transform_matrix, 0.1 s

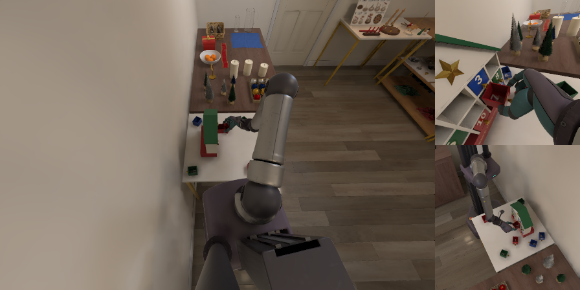R 583 -16 142, 4 70 -71, 100 -6 -1, 29, tips 14 15 124, 15 75 126, 7 45 62, -10 43 55, -22 42 51. Base. Camera 9 140 935, 49 -9 -87, -19 -98 0
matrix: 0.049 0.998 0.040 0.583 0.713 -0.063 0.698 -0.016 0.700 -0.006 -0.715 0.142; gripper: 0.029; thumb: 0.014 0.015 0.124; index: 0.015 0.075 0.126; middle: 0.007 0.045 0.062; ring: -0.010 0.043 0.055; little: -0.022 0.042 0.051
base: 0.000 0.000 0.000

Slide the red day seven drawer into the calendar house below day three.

matrix: 0.107 0.990 0.092 0.580 0.766 -0.141 0.627 0.007 0.634 0.003 -0.773 0.147; gripper: 0.014; thumb: 0.016 0.034 0.121; index: 0.017 0.057 0.122; middle: 0.007 0.045 0.063
